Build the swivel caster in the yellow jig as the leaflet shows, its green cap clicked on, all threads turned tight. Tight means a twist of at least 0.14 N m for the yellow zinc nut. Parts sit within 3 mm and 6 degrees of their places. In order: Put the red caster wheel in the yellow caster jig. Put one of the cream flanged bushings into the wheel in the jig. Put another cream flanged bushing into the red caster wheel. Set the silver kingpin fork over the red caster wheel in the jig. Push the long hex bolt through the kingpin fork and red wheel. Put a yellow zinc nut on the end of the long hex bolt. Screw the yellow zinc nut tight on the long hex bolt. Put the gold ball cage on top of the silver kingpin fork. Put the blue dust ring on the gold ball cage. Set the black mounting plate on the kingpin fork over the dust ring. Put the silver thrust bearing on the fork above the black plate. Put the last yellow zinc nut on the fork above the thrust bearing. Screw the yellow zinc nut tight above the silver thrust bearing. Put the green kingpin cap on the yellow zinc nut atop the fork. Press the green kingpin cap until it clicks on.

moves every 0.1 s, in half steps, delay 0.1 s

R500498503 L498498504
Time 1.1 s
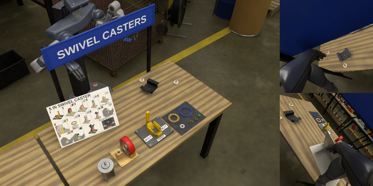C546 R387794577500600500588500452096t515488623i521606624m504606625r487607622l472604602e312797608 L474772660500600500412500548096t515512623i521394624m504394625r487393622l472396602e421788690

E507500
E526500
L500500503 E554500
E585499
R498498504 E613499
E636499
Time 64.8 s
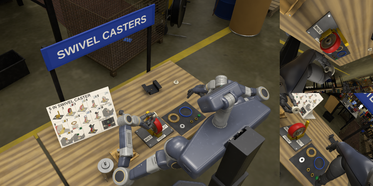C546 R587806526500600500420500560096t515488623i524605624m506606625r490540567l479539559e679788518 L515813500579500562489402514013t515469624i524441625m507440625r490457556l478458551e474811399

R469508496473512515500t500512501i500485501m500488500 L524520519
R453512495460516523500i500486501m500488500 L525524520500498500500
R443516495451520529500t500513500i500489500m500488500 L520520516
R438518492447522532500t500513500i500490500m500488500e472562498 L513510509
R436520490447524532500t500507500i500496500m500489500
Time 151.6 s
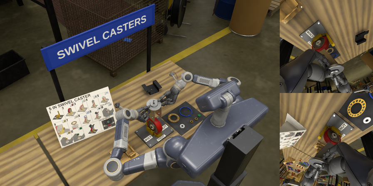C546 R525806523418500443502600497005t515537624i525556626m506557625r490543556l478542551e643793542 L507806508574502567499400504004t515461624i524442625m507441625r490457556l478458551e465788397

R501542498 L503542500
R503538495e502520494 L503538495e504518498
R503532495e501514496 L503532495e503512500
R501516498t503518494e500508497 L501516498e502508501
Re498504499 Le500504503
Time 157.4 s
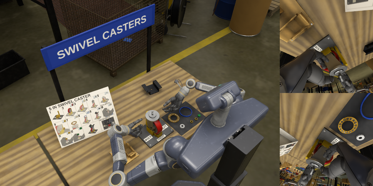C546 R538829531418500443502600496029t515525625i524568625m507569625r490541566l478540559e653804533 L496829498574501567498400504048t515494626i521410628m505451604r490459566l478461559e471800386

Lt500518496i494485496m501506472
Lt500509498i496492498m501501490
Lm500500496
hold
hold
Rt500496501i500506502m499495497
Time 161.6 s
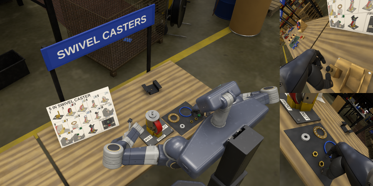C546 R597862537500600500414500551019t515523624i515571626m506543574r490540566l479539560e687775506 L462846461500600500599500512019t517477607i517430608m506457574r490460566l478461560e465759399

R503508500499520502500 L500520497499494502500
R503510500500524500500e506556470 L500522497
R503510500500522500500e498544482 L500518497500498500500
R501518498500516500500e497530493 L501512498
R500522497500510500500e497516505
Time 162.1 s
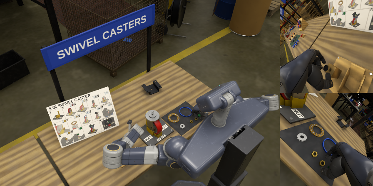C546 R597865538500600499425500567019t515523624i515571626m506543574r490540566l479539560e688787500 L461852460500600500599500515019t517477607i517430608m506457574r490460566l478461560e464763401

R501516498 L500498500
R500504500
hold
Rt500503500i500495500 Lt500496500i500504500
Rt500504500 Lt500495500i500505500
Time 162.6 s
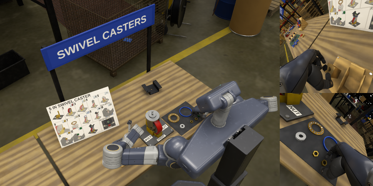C546 R597867538499600500427500568017t515524624i515569626m506543574r490540566l479539560e688788500 L461851460500600500599500515016t517475607i517431608m506457574r490460566l478461560e464763401

Rt500504500i500494500 Li500505500
Rt500504500i501493499 Lt501497500i501505500
Rt500503500i501492499 Li501505500
Rt500503500i501492499 Lt501498500i501505500
Rt500503500 Lt500498500i500505500
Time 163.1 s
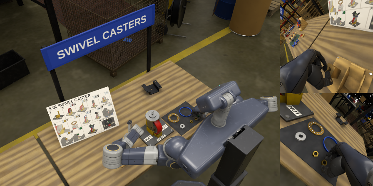C546 R597867538499600500427500568009t515529624i516563626m506543574r490540566l479539560e688788500 L461851460500600500599500515009t518471607i518438608m506457574r490460566l478461560e464763401

Rt499503500i500494500 Lt500497500i500505500
Rt500499500i500498500 Lt500500499i500502499
Rt500504499i501494498m500500499l500500499 Lt500497498i501504497m500500498r500500498l501500498
Rt501509497i502490496m500500497r500500497l501500497 Lt500494497i501506496m500500497r500500497
Rt501513496i502487495 Lm500500497l501499497
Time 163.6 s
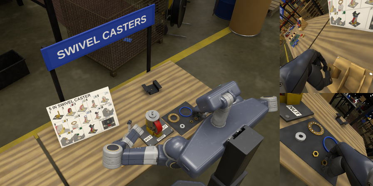C546 R597867538499600500427500568007t515530624i516560625m506544573r490540565l479539559e688788500 L461852460500600500599500515006t518469606i518440608m506457573r490460565l479461558e464763401

Rm500500497r500500497 L501496498t500493497i501508496m500500497r500500497
R502488497t501512497m500500497r500500497l501500497e499480512 L501484498m500500497r500500497l501500497
R502474497m500500497e499456522 L501470498m500500497l500500498
R500464500m500500497r500500497e499454519 L501456498m500500497r500500497l500500498
R500466500m500500497r500500497l500500498e500464510 L501446498m500500497l500500498
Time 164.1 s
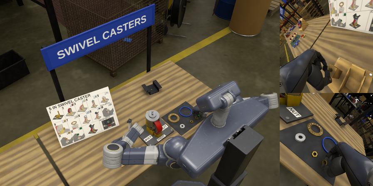C546 R597862538500600499427500568006t515531624i516560625m506544568r491540560l480539554e688781503 L461844461500600500599500515005t518468606i518440608m506457568r490460560l479460555e465759399

R500478497e498478506 L501440498e506486475
Rm500500497r500501497l500501498 L501440498m500500497r500499497l500499498e504498471
L501448498e503502478
Rm500500497l500501499 L501460498
L501498498m500499498r500499499l500499499
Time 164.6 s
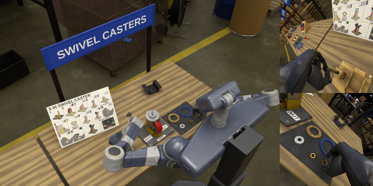C546 R597860538500600499427500568006t515531624i516560625m506544565r491541557l479540552e688778504 L461831460500600500599500515005t518468606i518440608m506457564r490459557l478459552e466757393

Rm500501498r499501499l500501499
hold
Lm500499500r500499499l500499499
Rr500502499l500501499
hold
R491498499492504504500 L507490505506498492500
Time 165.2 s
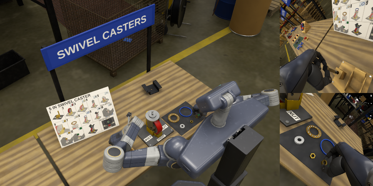C546 R597860538500600499427500568007t515531624i516560625m506545563r490542556l478542551e688778504 L461833461500600500599500515006t518468606i518440608m506455563r490458556l478458551e466758394

R473494496480510508500 L517476514513494478500e505498479
R456490493466518513500 L527472524521490463500e505508472
R440488492453526518500 L536476533526488452500e503528465
R431486490448528522500 L542482537529488442500e500548468
R426486490445530522500 L546492540531486439500e500562476
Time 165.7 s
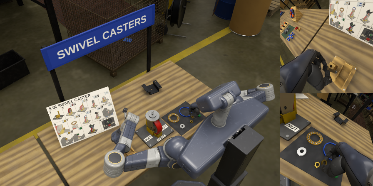C546 R585858535486595471437514577007t515531624i516560625m506545563r490543556l478542550e680775518 L469827468530594518592467520006t518468606i518440608m506455563r490458556l478458551e466763386

R428486488444530524500 L546500540531486439500
R429488486444530524500 L547504541529488438500
R429488486444530524500 L547510541528488439500
R429490486444530524500 L550520540528488439500e513592495
R428492484442530523500 L548542539528488439500
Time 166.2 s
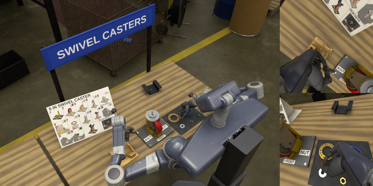C546 R564853531454562436453544577007t515531624i516560625m506545563r490543556l478542550e672789524 L484827481571553546554417513006t518468606i518440608m506455563r490458556l478458551e468787382

R429492482443530521500 L547572538526490442500
R429490482445530522500e469572495 L540594530521492453500
R428492481447530524500e465572490 L528604520512496469500
R437496482462524527500e474580472 L522588513507498483500
R453500484489516534500e480592445 L526558516504500491500
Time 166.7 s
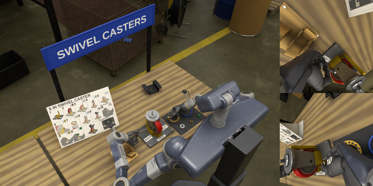C546 R542850526427512433459571558007t515531624i516560625m506545563r490543556l478542550e664810521 L494848490581509557513401498006t518468606i518440608m506455563r490458556l478458551e479814384

R472504488517508539500 L521528512
R486506488539502542500 L509508504500500500500
R493508493549502542500
R493510493551502539500
R488508489542500530500e451550427 L501498498
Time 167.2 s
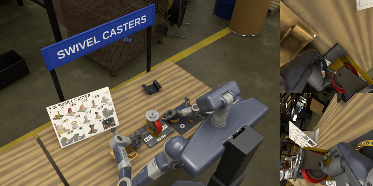C546 R536851524422500438441530575007t515531624i516560625m506545563r490543556l478542550e655837491 L497854492582506557510401496006t518468606i518440608m506455563r490458556l478458551e480817386

R485504487528498522500e468524470
R491502489516500512500e484510491
R497500493507500505500e497504498
hold
hold
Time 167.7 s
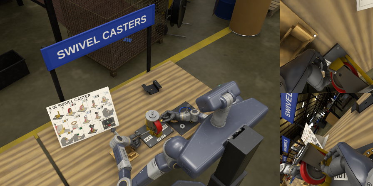C546 R533852522422500438438512578007t515531624i516560625m506545563r490543556l478542550e651841487 L497854492582506557510401497006t518468606i518440608m506455563r490458556l478458551e480817386

hold
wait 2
R503500500 L500498500
hold
R503500500
hold
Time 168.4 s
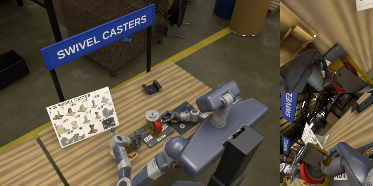C546 R533852522422500438438512578007t515531624i516560625m506545563r490543556l478542550e651841487 L497854492582506557510401497006t518468606i518440608m506455563r490458556l478458551e480817386

hold
L506496502502496497500
L508494503505490493500
L509494501506488492500
L510494503507490493500
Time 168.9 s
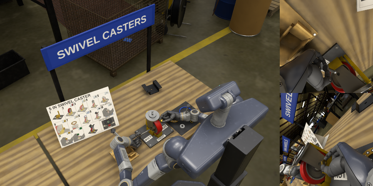C546 R533852522422500438438512578007t515531624i516560625m506545563r490543556l478542550e651841487 L498853493578500563506400494006t518468606i518440608m506455563r490458556l478458551e482819384

L511494505507492493500
L511496505505492493500
Rt502512497i502489497
L504498501
hold
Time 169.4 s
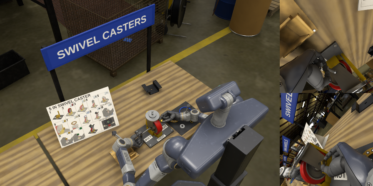C546 R533852522422500438438512578006t516531624i516560626m506545563r490543556l478542550e651841487 L500852494575496566502400491006t518468606i518440608m506455563r490458556l478458551e485822382

L501498498
hold
L501498498502502501500
L503498500
L504498501
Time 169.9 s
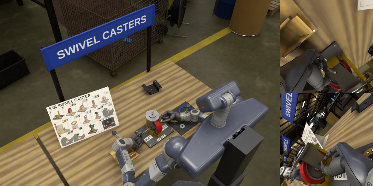C546 R533852522422500438438512578006t516532624i516561626m506545563r490543556l478542550e651841487 L500852494575496566503400490006t518468606i518440608m506455563r490458556l478458551e485822383

L506498502
L506498502
L508498503
L508500503e494494505
L508500503
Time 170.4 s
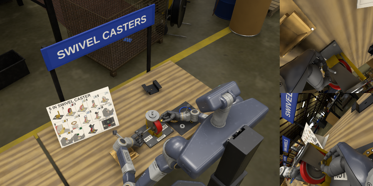C546 R533852522422500438438512578006t516532624i516561626m506545563r490543556l478542550e651841487 L501852495576496565503400490006t518468606i518440608m506455563r490458556l478458551e485821383

hold
L503498500
hold
hold
L510498507499504504500
L518498513501506508500
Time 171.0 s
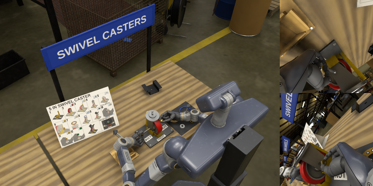C546 R533852522422500438438512578006t516532624i516561626m506545563r490543556l478542550e651841487 L502852496576497565504401491006t518468606i518440608m506455563r490458556l478458551e484821384

L518498515508506513500
L518500513513504516500
L517500510519502518500
L513498509523500519500
L513498509525498520500
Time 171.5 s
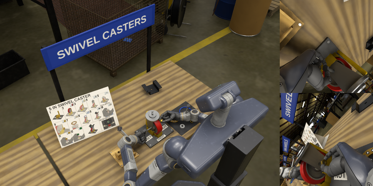C546 R533852522422500438438512577006t516532624i516561626m506545563r490543556l478542550e651841487 L507852500578500562518405476006t518468606i518440608m506455563r490458556l478458551e487824384

L514500508525498520500
L513500506525500520500e525518488
L510498507525500520500
L508498506525500520500
L509500504527500521500
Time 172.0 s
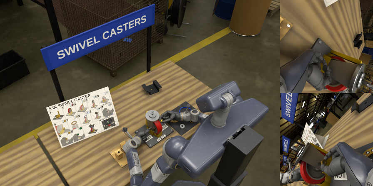C546 R533852522422500438438512577006t516532624i516561626m506545563r490543556l478542550e651841487 L509852502578500562536418455006t518468606i518440608m506455563r490458556l478458551e495830381

L509500504528500522500
L509500504528500522500
L507500505528500522500
L507500505528500522500
L508500503527500521500
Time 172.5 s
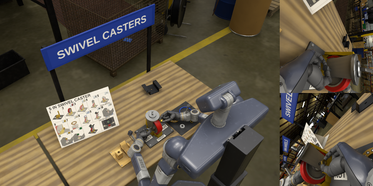C546 R533852522422500438438512577006t516532624i516561626m506545563r490543556l478542550e651841487 L511852504578500562551443436006t518468606i518440608m506455563r490458556l478458551e509837380

L508500503527500521500
L508500503528500522500
L509500504527500521500e535514510
L511500508518500515500e513506506
L515500510512500511500t500496498i501506498e504504508
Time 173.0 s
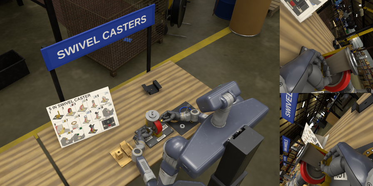C546 R533852522422500438438512578006t516532624i516561626m506545563r490543556l478542550e651841487 L514852506578500563560471425006t518468606i518440608m506455563r490458556l478458551e519842382

Lt500499499i500502499
L504500501t500501500i500499500
Lt500503500i500498499
Lt500504500i500497500
Lt499505501i499496500
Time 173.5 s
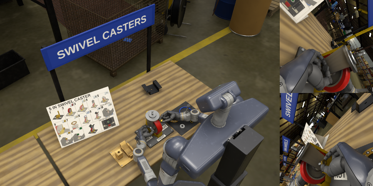C546 R533852522422500438438512578006t516532624i516561626m506545563r490543556l478542550e651841487 L514852507578500563560473425010t518471606i518437608m506455563r490458556l478458551e519842382

Lt499504500i499495500m500501505r500500503l501502502
Lt499501500m500500506r500501504l501503504
Li500497500m500500506r500500505l500502504
L498500496i500499500m500500506r500501504l500501503
L496500495t501496500i501504500m500501506r500501506l501501505e488496496
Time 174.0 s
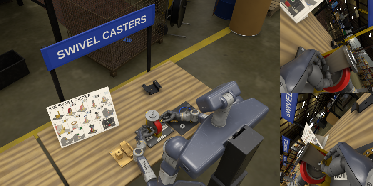C546 R533852522422500438438512578006t516532624i516561626m506545563r490543556l478542550e651841487 L514852506578500562560473425015t517474607i517432608m506455570r490458561l478460555e519842382

Lt501495500i501505500
Li500505500
Li500505500
Lt499503500i500505500
Li500503500
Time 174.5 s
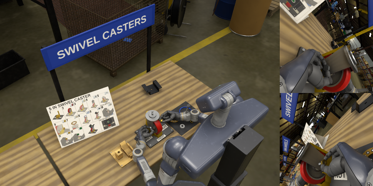C546 R533852522422500438438512578006t516532624i516561626m506545563r490543556l478542550e651841487 L514853506578500563560473425008t517470607i518438608m506456574r490459566l479461559e518842381

Lt500499498i500502498m500500499
Lt501495498i501504497m500500497r500500497l500499498
Lt501493497i501505496
L503500500i501505497m500500497l501500497
L504500501t500494498i501507497m500500497r500500497l501500497
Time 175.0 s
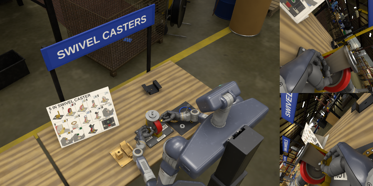C546 R533852522422500438438512578006t516532624i516561626m506545563r490543556l478542550e651841487 L514853506578500563560473425006t518469606i518439607m506456571r490459563l479461557e518842381

L504498501m500500497
Ri502487496 L506498502m500500497r500500497l500500498
Li502508496m500500497r499500497l500500498
hold
Lm500500497r500499497l500499498
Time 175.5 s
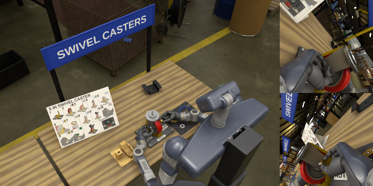C546 R533852522422500438438512577006t516531624i516560626m506545563r490543556l478542550e651841487 L514853507578500563560473425006t518469606i519439608m506456567r490460559l479461553e518842382

hold
Li501508497m500500497r500499498
R495498494 Lm500499498r499499499l500499499
R488498489
R488500489
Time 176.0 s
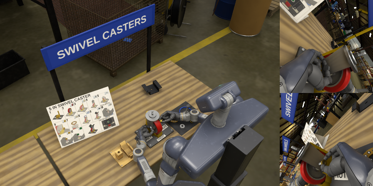C546 R531852521422500437438512577006t516531624i516560626m506545563r490543556l478542550e650841487 L514853507578500563560473425006t518469606i519439608m506455563r490458557l478459551e518842382

R491500491 Lr500499499l500499499
R493500493
R493498493
hold
hold
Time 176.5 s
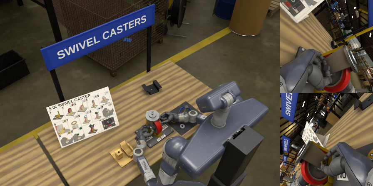C546 R530852519422500438438512578007t516531624i516560626m506545563r490543556l478542550e649841487 L514853507578500563560473425006t518469606i519439608m506455563r490457556l478458551e518842382

R502500497475500480500
R502502497448500459500
R502500497441500451500e545390669
R501498498439500452500
R500498497437500451500e476354659
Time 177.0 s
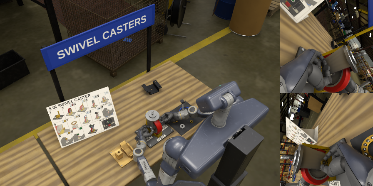C546 R530852519422500437451562561007t516531624i517560626m506545563r490543556l478542550e658820518 L514852507578500563560473425006t518469606i519439608m506455563r490457556l478458551e518842382

R500498497434502448500 L503500500
R498498499425502440500
R498498499414500432500e418400574
R498496499409500428500e417454544
R498494499409500428500e427514517
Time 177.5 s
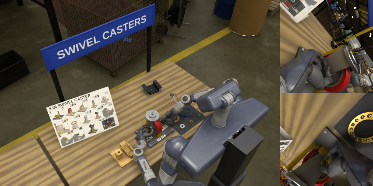C546 R530852519422500438503600497007t515531624i516559626m506545563r490543556l478542550e640791543 L514853507578500563560473425006t518469606i519439608m506455563r490457556l478458551e518842382

R498496499409500428500e426550501
R500496497416500436500t503509497i501492497e429566489
R501498498449500461500t501502499i500498499
R503500500492500494500t500499500i500501500
R507500500537500534500t500497500i500501500
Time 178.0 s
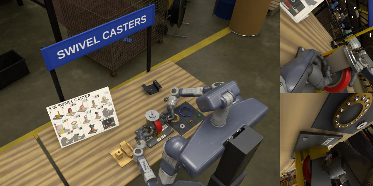C546 R530852519422501437540578452008t514530624i516562626m506545563r490543556l478542550e627801543 L514853507578500563560473425006t518469606i519439608m506455563r490457556l478458551e518841382

R509500501574500562500t500496500i500503500
R506500502588500572500t500495500i500504500m500500501
R503498500590500573500t500495500i499507499m500501503r500499502l500499501e588536452
R500498500588500572500t501498501i499505500m500500506r500498506l501498505
R500498500586502568500m500500506r500498505l501497505e566574417
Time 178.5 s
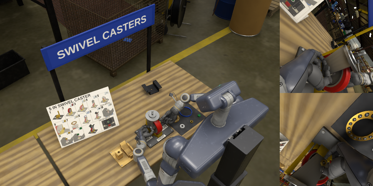C546 R530852519422500437482596522018t514524624i516568625m506545566r490542558l478541552e651810531 L514853507578500563560473425006t518469606i519439608m506455563r490457556l478458551e518842382

R500498500573502559500m500499504r500498504l501498506
R503498500563500549500m500500502r500498503
R503502500556500545500t500505500i500496500m500499505r500500505l500500504
R500502497555500544500t500507500i500494500
R496502495556500545500i500494500
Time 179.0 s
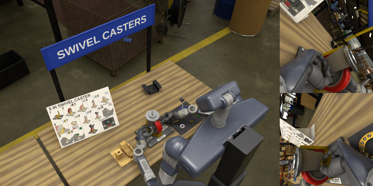C546 R530852520422500438445548569012t515528625i515566626m507544573r490540565l479539559e656834499 L514853507578500563560473425006t518469606i519439608m506455563r490457556l478458551e518842382

R496500495556500545500t500503500i500494500
R497498498541500532500t500499500i500494500e457534436
Ri501493500
R504502498486498488500t500504499i500497499e531476549
R504502498460498467500t501511497i501494498m500500499r500500499l500500499
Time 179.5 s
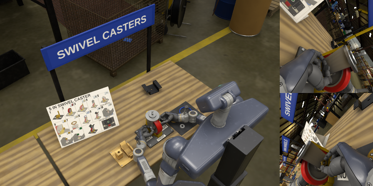C546 R530852519422500437439519577009t515528625i516560626m507544574r490541566l479539560e650841487 L514853507578500563560473425006t518469606i519439608m506455563r490457556l478458551e518842382

R502500497446500455500t501517495i501490496m500500497r500500497l501500497
R503498500440502453500t501517495i502487495e532386667
R502496501439502452500m500500497r500500497
R500496500437500451500t501515496m500500497r500500497l501500497
R500498500430500443500m500500497
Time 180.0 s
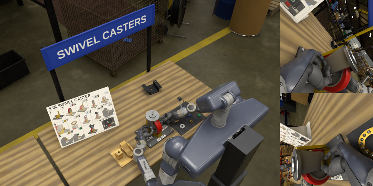C546 R530852519422500437461579548006t514532624i515560626m507544571r490540562l479539556e655811528 L514853507578500563560473425006t518469606i519439608m506455563r490457556l478458551e518842382

R503498500417502434500m500500497r500500497
R503498500412502428500t503514496m500500497r500500497l500500498
R502498501410500427500
R500498500409500428500m500500497r500501497l500501498e413502522
R500496500410502429500t503513496i502488496e417540503
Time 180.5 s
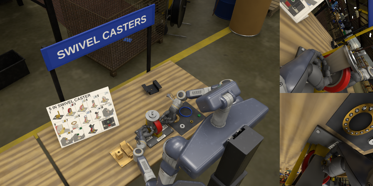C546 R530852519422501437531587462006t514532624i515561626m507544566r491541558l479540553e634796543 L514853507578500563560473425006t518469607i519439608m506455563r490457556l478458551e518842382

R502498501437502451500t501506499i501494499m500500499r499500500e441546493
R504500501474500482500t500499500i500499500m500500502r500499501l500499501
R506502502521500519500t500497500i500501499m500500502
R508502503564500552500t500496500i500502499
R508500503584500569500t500496500i500503500e594512474
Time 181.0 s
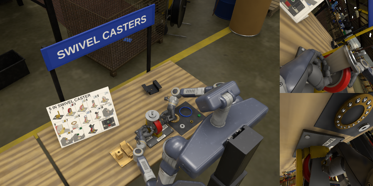C546 R530852519422500437528589465009t514529624i515563625m507544567r491540558l479539553e634802541 L514853507578500563560473425006t518469607i519439608m506455563r490457556l478458551e518842382

R506500499588500572500t500495500i499507500m500500502r500500502l500500502e591524461
R502500497591500572500t501496500i500505500m500499504r500499503l500500503
R500498500591500572500r499501504l500499503
R500498500580500564500m499499504r499501503l500500502e555582409
R501498498567502555500m499500502r500501503l500500502
